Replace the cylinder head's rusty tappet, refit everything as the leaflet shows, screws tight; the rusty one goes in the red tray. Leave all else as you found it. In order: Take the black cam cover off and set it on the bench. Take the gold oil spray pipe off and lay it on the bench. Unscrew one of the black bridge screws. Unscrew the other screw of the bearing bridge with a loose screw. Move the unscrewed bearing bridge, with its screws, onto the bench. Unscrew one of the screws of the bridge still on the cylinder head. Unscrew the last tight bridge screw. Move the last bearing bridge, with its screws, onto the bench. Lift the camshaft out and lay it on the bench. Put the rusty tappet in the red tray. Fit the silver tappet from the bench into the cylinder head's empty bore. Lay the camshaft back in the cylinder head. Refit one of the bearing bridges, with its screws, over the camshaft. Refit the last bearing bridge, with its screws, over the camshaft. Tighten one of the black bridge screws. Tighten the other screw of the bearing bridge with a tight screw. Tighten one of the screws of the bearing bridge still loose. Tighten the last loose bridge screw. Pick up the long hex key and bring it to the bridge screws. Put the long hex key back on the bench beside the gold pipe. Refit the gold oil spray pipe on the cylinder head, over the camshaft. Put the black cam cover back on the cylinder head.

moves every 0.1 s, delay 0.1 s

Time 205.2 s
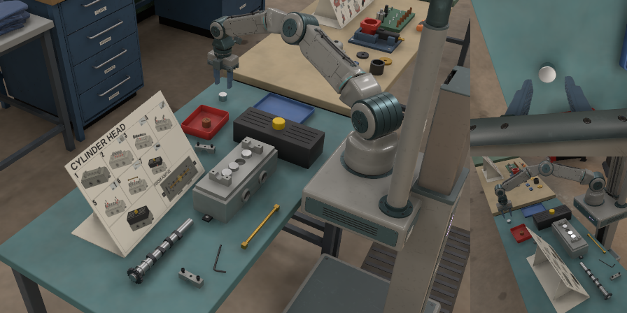C538 R495770708501600499583499444046e558684647

hold
hold
R501507496
R499513494
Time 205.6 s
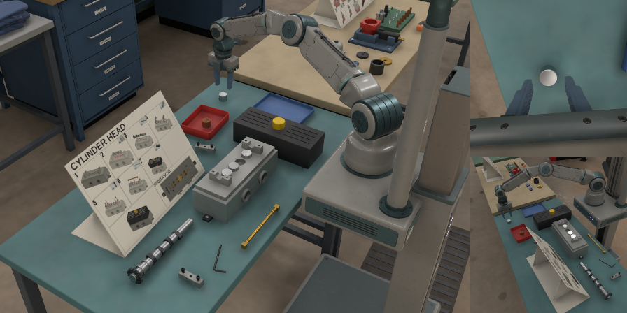C538 R495770708501600500583499444046e557685647

R499517494
R501518496
R502515498
R502511498
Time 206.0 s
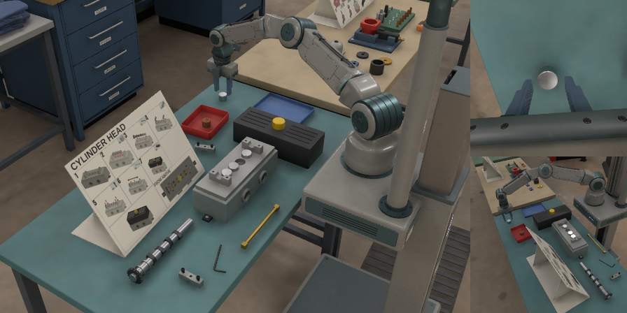C538 R494777707501600500583499444046e556688648

R502506498
hold
hold
R502499498500500501460
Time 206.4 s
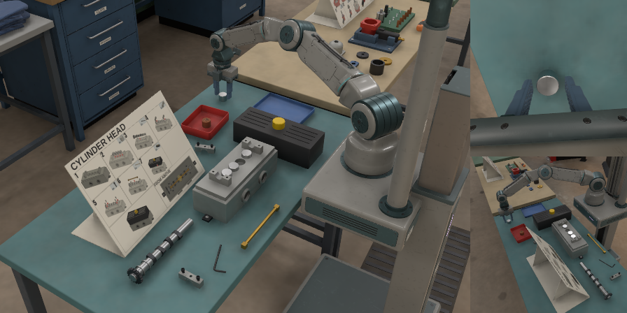C538 R494780707501600500583499444046e556690648

R502500498500500501460
R502500498500500500468
hold
hold
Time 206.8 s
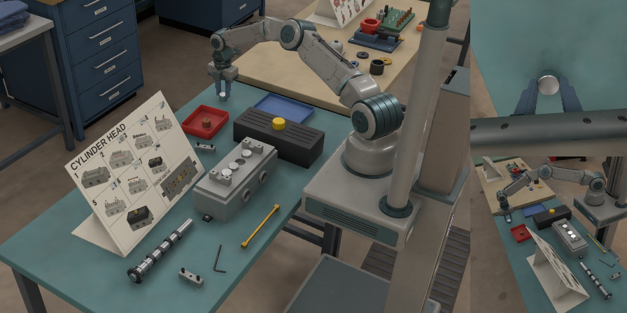C538 R494780707500600500583500444030e556689648

hold
R502492498
R502484495
R503480487
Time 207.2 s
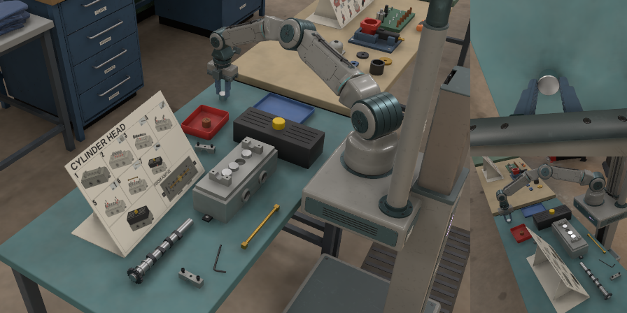C538 R494778707500600500583500444030e556689648

R504481478
R504480467
R505480458500499500500
R506479449
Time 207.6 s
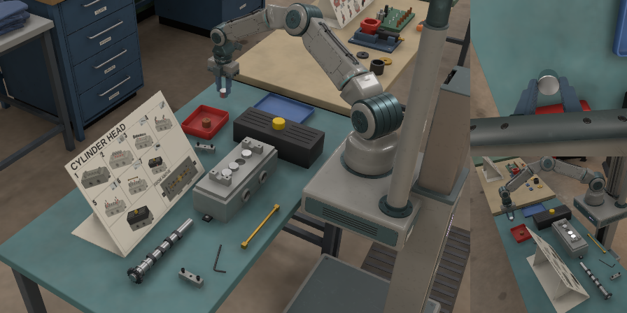C538 R495769696500600500583500444030e559675644

R507480444
R507480441
R507481440e503473478
R507482439
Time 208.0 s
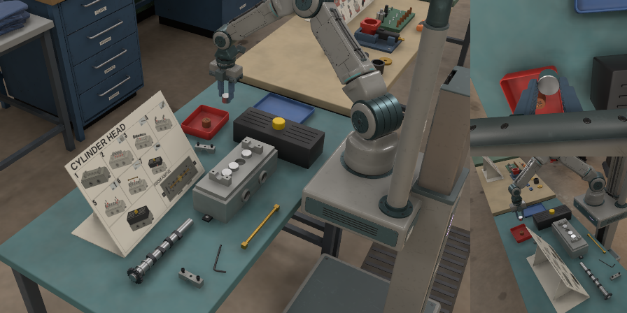C538 R498760672500600500583500444030e564655633

R508483440
R507484440
R507484439
R507485439
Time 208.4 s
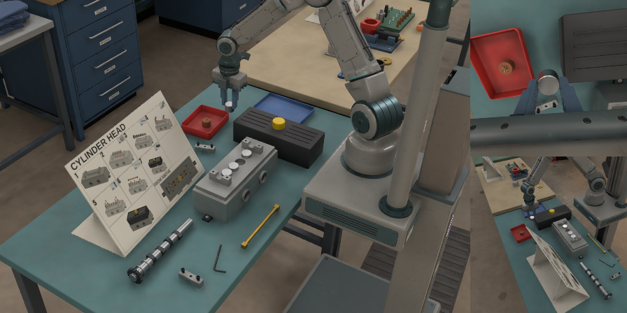C538 R501753646500600500583500444030e568641619

R507486439
R508487439
R508487439
R507489439
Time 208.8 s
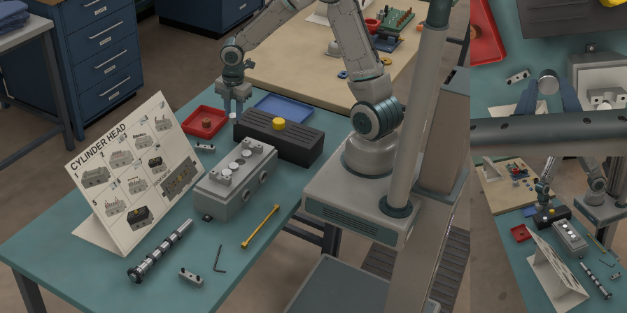C538 R503747619500600500583500444030e571631604

R507492440
R507496446
R507500453
R506504461
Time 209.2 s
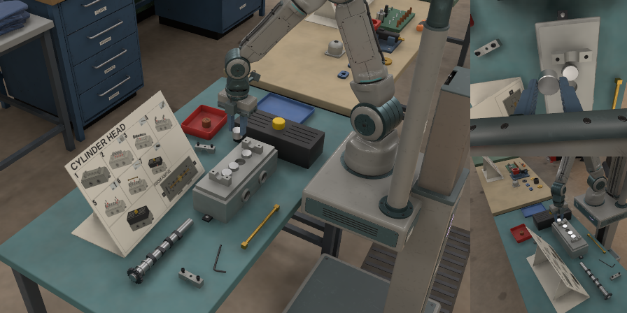C538 R506744594500600500583500444030e574626592

R505508470
R504514482
R503519490
R502519495
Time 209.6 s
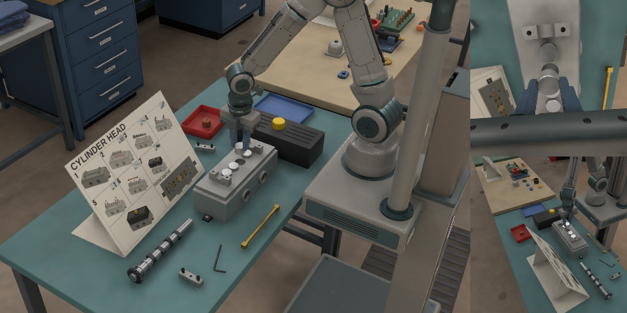C538 R507749582500600500583500444030e571626588

R502515499
R502509500
hold
hold
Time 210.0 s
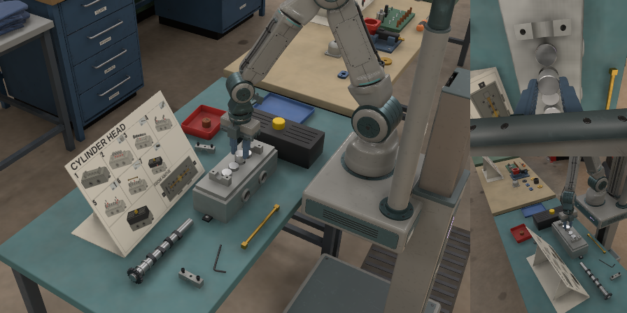C538 R507754581500600500583500444030e567628590

hold
hold
hold
R502500501
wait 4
R502501501
R502503501
R501505501
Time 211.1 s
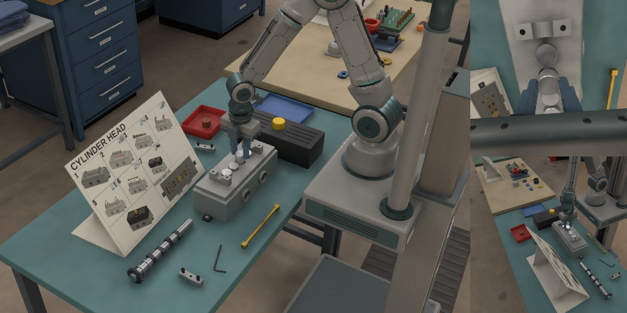C538 R507754581500600500583500444030e567628590

R501506501
R502506500
R502506500
R502505501
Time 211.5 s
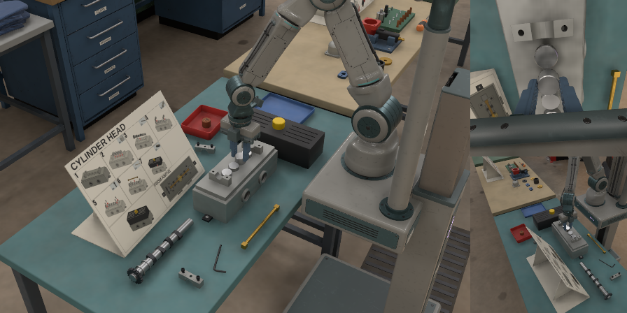C538 R507757581500600500583500444030e565629590

R501505501
R502506500
R502506500
R501506500
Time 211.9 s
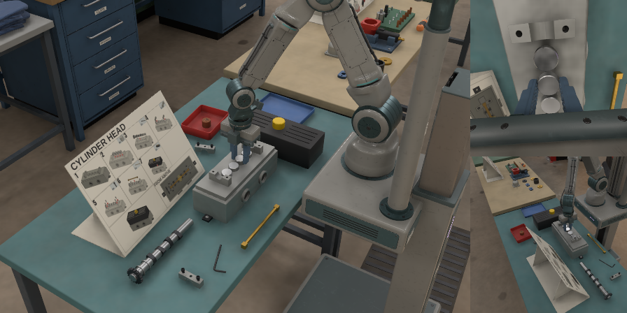C538 R507759581500600500583500444030e563630591

R501506500
R501500500
hold
hold
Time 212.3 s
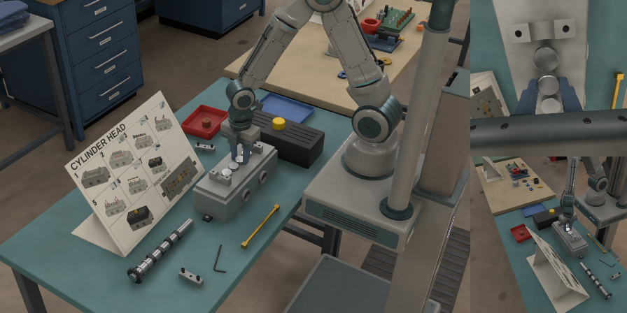C538 R507760581500600500583500444030e562630591

hold
hold
hold
R502501501500500500516
R502500501
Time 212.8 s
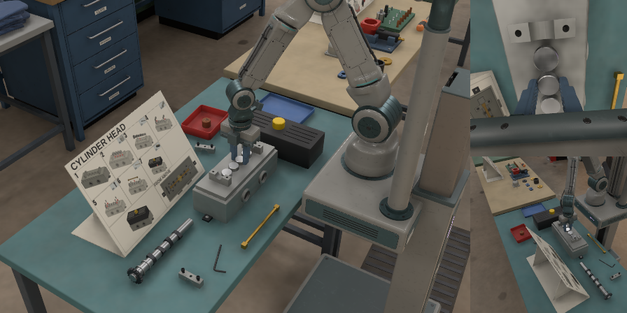C538 R507760581500600500583500444033e562630591

hold
hold
R501500500
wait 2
R502491500
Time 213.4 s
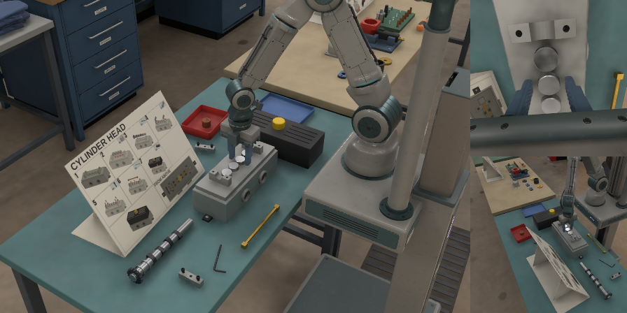C538 R507760581500600500583500444046e562630591

R501481499
R498477495500500501500
R494479491
R488484484499500500500
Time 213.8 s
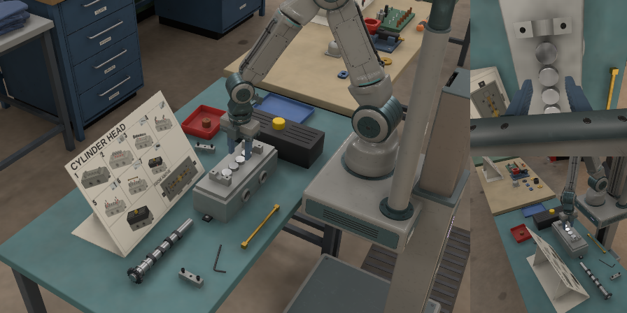C538 R507753580500600500583500444046e567628589

R483489478499500500495
R478494472
R475498467499500501500
R470503462
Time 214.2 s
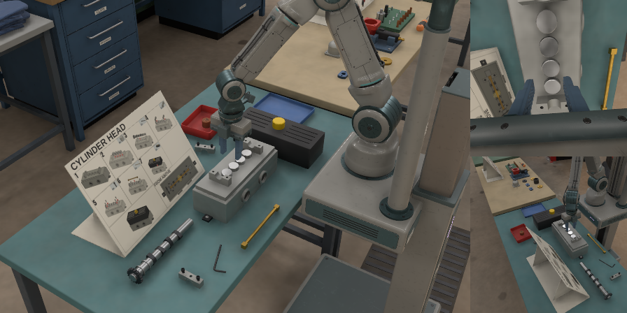C538 R499748571500600499583500444041e564628586

R467507458
R465510456499500501500
R465511455
R465513455499500501500
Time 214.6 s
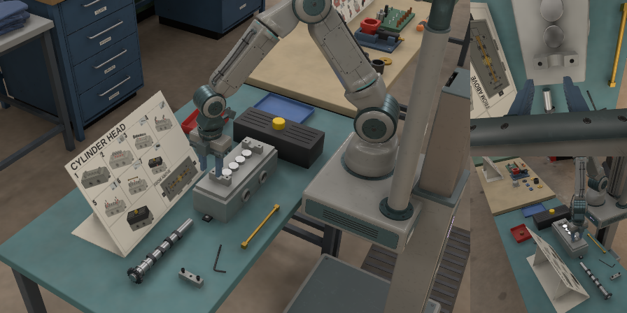C538 R484750553499600498583500444041e550636581

R465515456
R465517457499500501500
R466518457
R469520461499500502500
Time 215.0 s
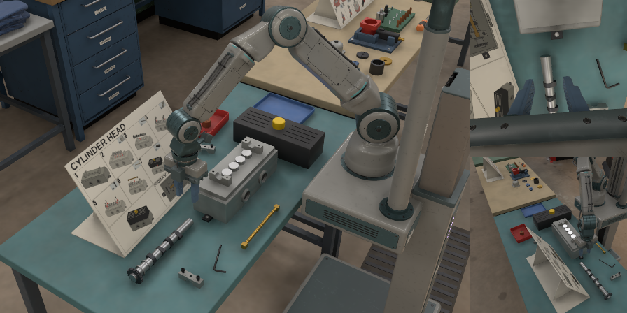C538 R468756533499600497583499444041e535648572

R473521466
R478522473499500501500
R483523479
R490521487
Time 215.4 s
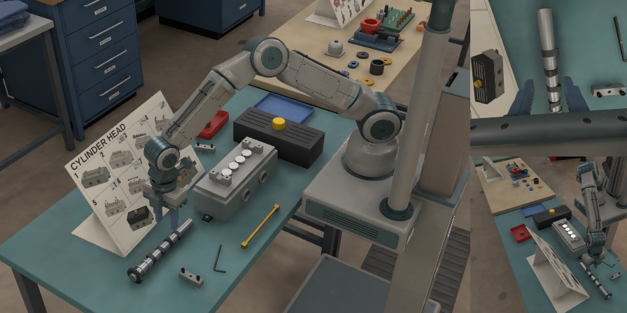C538 R455766518498600497583500444041e524663561

R496517494
R499509499
R501503500
hold
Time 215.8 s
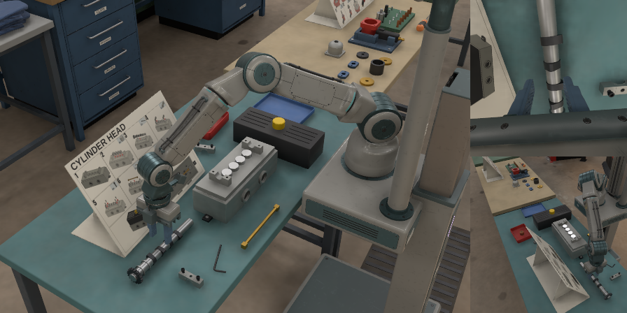C538 R451773514498600497583500444041e520670558

hold
R504504498503500506500
R507509497506499510500
R507514496506498510500
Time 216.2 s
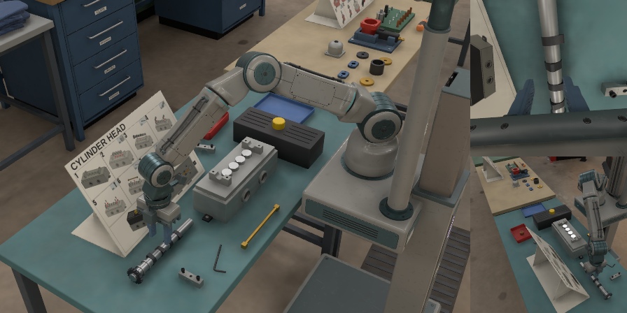C538 R451774514494600498583504444041e521669557

R504518498505499508500
R502517500503500505500
R502512501
R502506501
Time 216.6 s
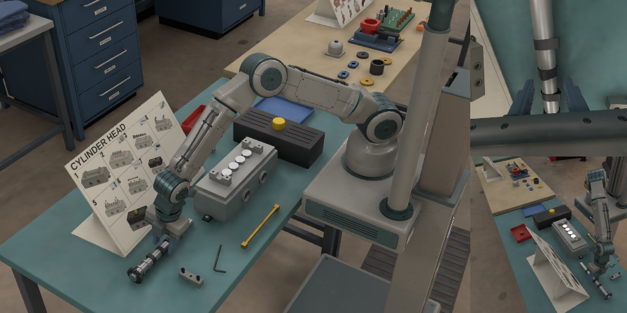C538 R453780513483598505582517446041e523667549

hold
hold
hold
R502500501500500500460
hold
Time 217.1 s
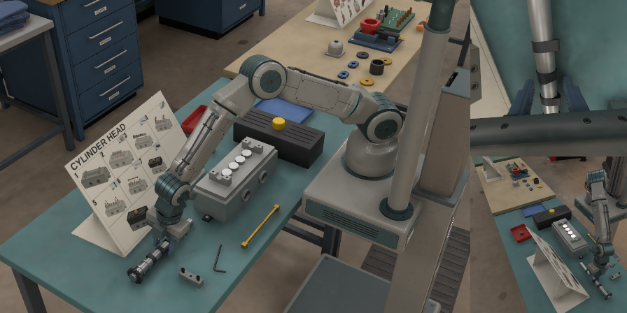C538 R453782513483598505582517446041e523668549

hold
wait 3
R502489500
R503477500500500499500
R503463501498500499500
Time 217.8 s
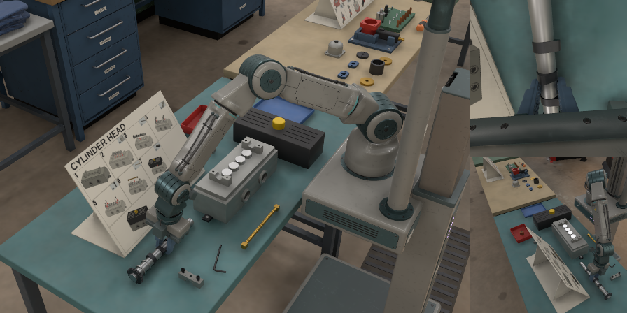C538 R453781513484598506583517446024e523668549

R505454503497500498500
R507455507497500497500
R509459509498500497500
R512463512498500497500
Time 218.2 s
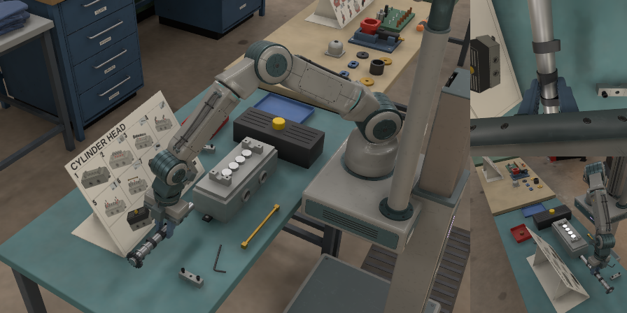C538 R455765514488599503583512446024e527659555

R514465515497500497500
R516469519497501497500e506489521
R518472521498501497500
R521476524498500497500
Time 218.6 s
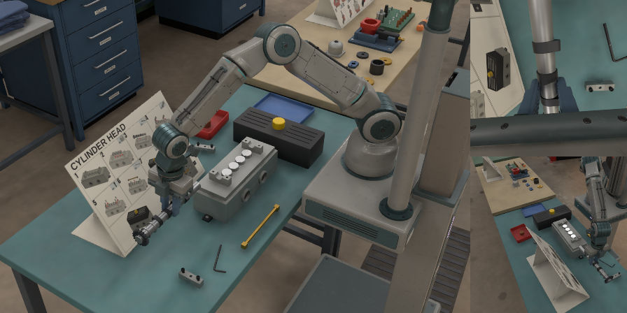C538 R460752521494600500584505445024e532651563

R523478526498500497500
R525482530498500497500
R527485533497500496500
R529488535497501496500
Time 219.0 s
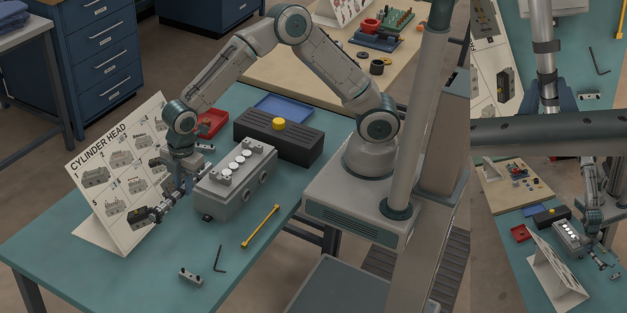C538 R469744532499600498584500445024e540643572

R531491538497501496500
R535494542497500495500
R538496547497500494500
R539497549497500494500
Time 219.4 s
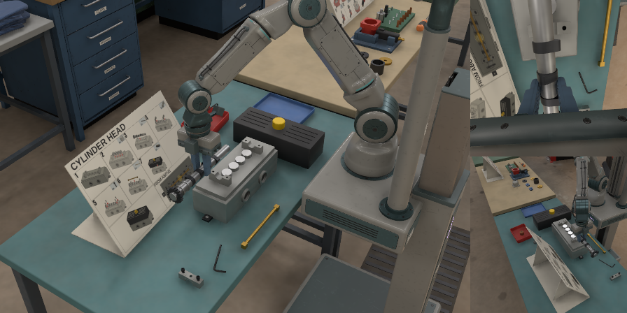C538 R482742548506600493583491445024e550636582

R539499548497501494500
R536502543497501494500
R531504537498500495500
R524508528498500496500
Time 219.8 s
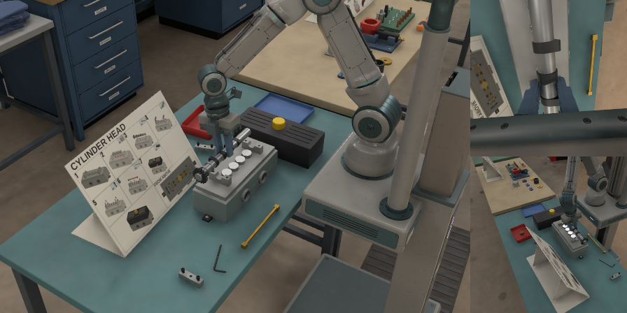C538 R498742568515598489581481445024e561631590

R517511519498500497500
R509513510
R504511504
R502505501
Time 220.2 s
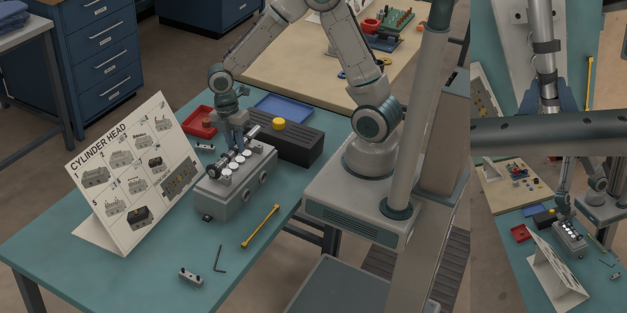C538 R505748577520597487581476446024e562632594

R502499501
R502497501
R502497501499501500500
R502497500
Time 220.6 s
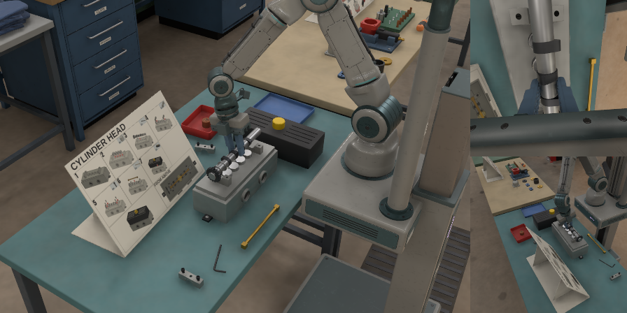C538 R505750577520597487581476446024e560633595

hold
R502498500
R502499500
R502501500
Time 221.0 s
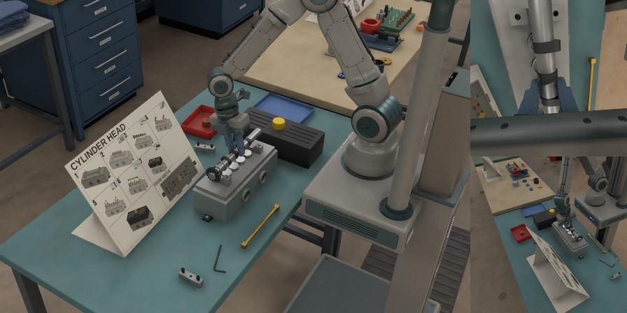C538 R505750577520597487580476445024e560633595

R502502500
R502503500499500501500
R501503500
R502502501
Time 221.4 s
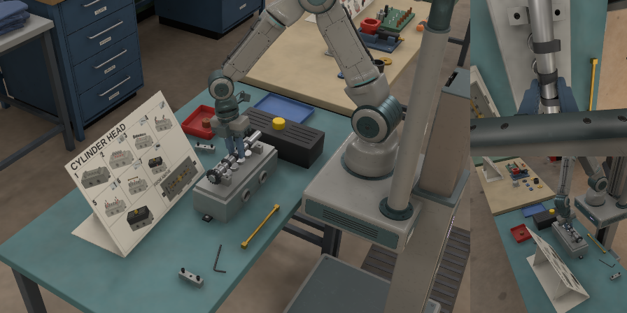C538 R505753577520597486580476445024e559634596

R501502501
R501503500
R501503500
R502502500
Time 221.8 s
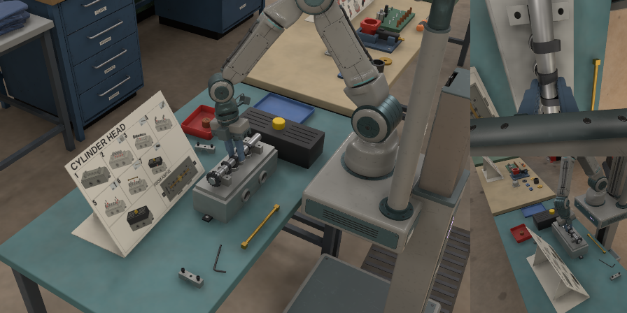C538 R505755577520597486580476445024e558635596

R502502501
R502503501
R502497501500500500500
hold
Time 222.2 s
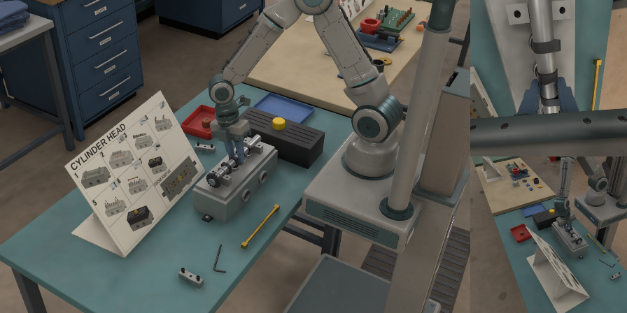C538 R505756577519597486580476446024e557635597

hold
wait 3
R502500500500500500518
hold
hold
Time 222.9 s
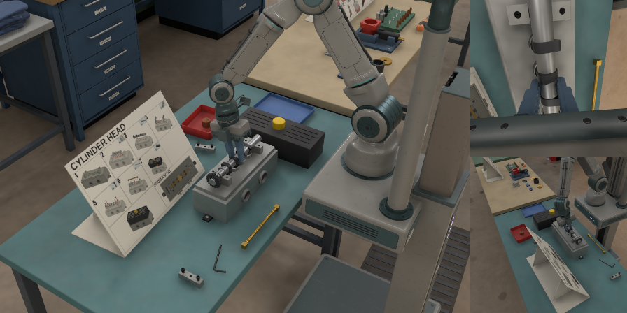C538 R505756577519597486580476446028e557635597

hold
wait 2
R501497501
R501493501
R500489502
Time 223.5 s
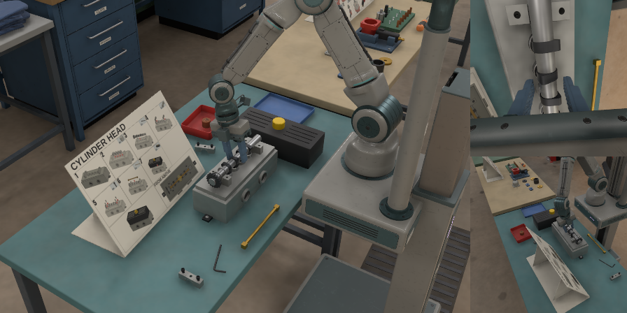C538 R505755577519597486580476446042e557635597

R499486502
R499482499501500500500
R500479496501500501500
R499479490
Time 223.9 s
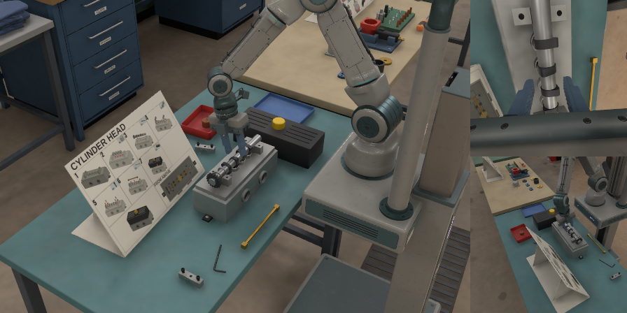C538 R504749578519597487580476445042e561633595

R496481485501500501500
R494485479501500502500
R493489473501500502500
R491494466501500502500
